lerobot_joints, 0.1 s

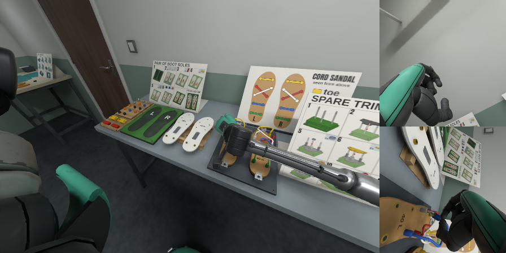R joints 79 16 -88 100 12 -66 16, 564 89 97, 73 -29 -62, 43 90 7, 0, tips 17 37 106, 19 52 108, 7 45 63, -10 43 56, -22 41 51. L joints 136 63 -70 112 63 -77 49, 479 233 598, 76 0 -65, -65 0 -76, 15, tips 17 -26 106, 17 -68 108, 7 -43 74, -10 -40 66, -21 -39 59. Torso joints 249. Base. Head 28 33. Camera 132 42 462, 67 39 -63, 46 -89 -6
{"right_j1.pos": 79.3, "right_j2.pos": 16.5, "right_j3.pos": -88.0, "right_j4.pos": 100.1, "right_j5.pos": 12.4, "right_j6.pos": -66.2, "right_j7.pos": 16.1, "right_grip.pos": 0, "right_thumb_x.pos": 16.8, "right_thumb_y.pos": 37.4, "right_thumb_z.pos": 106.2, "right_index_x.pos": 19.2, "right_index_y.pos": 52.0, "right_index_z.pos": 108.1, "right_middle_x.pos": 6.6, "right_middle_y.pos": 44.6, "right_middle_z.pos": 62.8, "right_ring_x.pos": -10.0, "right_ring_y.pos": 43.0, "right_ring_z.pos": 55.8, "right_little_x.pos": -21.6, "right_little_y.pos": 41.5, "right_little_z.pos": 51.0, "left_j1.pos": 136.4, "left_j2.pos": 63.0, "left_j3.pos": -70.5, "left_j4.pos": 112.1, "left_j5.pos": 62.5, "left_j6.pos": -76.6, "left_j7.pos": 48.7, "left_grip.pos": 15, "left_thumb_x.pos": 17.2, "left_thumb_y.pos": -25.9, "left_thumb_z.pos": 106.4, "left_index_x.pos": 17.0, "left_index_y.pos": -68.2, "left_index_z.pos": 108.2, "left_middle_x.pos": 6.6, "left_middle_y.pos": -43.1, "left_middle_z.pos": 74.1, "left_ring_x.pos": -9.9, "left_ring_y.pos": -40.2, "left_ring_z.pos": 66.1, "left_little_x.pos": -21.5, "left_little_y.pos": -38.8, "left_little_z.pos": 59.5, "t1.pos": 248.6, "forward.pos": 0.0, "left.pos": 0.0, "turn_left.pos": 0.0, "pan.pos": 27.6, "tilt.pos": 33.2}

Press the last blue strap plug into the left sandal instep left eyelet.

{"right_j1.pos": 78.9, "right_j2.pos": 13.8, "right_j3.pos": -91.3, "right_j4.pos": 98.6, "right_j5.pos": 2.7, "right_j6.pos": -70.3, "right_j7.pos": 21.1, "right_grip.pos": 1, "right_thumb_x.pos": 19.7, "right_thumb_y.pos": 55.9, "right_thumb_z.pos": 94.7, "right_index_x.pos": 23.0, "right_index_y.pos": 35.1, "right_index_z.pos": 95.7, "right_middle_x.pos": 6.6, "right_middle_y.pos": 43.9, "right_middle_z.pos": 63.4, "right_ring_x.pos": -10.0, "right_ring_y.pos": 42.8, "right_ring_z.pos": 55.7, "right_little_x.pos": -21.1, "right_little_y.pos": 41.0, "right_little_z.pos": 51.4, "left_j1.pos": 136.2, "left_j2.pos": 63.1, "left_j3.pos": -70.5, "left_j4.pos": 112.3, "left_j5.pos": 62.5, "left_j6.pos": -76.5, "left_j7.pos": 48.8, "left_grip.pos": 15, "left_thumb_x.pos": 17.4, "left_thumb_y.pos": -25.8, "left_thumb_z.pos": 106.5, "left_index_x.pos": 16.7, "left_index_y.pos": -68.2, "left_index_z.pos": 108.1, "left_middle_x.pos": 6.6, "left_middle_y.pos": -43.4, "left_middle_z.pos": 73.7, "left_ring_x.pos": -9.9, "left_ring_y.pos": -40.3, "left_ring_z.pos": 65.6, "left_little_x.pos": -20.9, "left_little_y.pos": -38.6, "left_little_z.pos": 59.3, "t1.pos": 249.4, "forward.pos": 0.0, "left.pos": 0.0, "turn_left.pos": 0.0, "pan.pos": 27.5, "tilt.pos": 33.2}
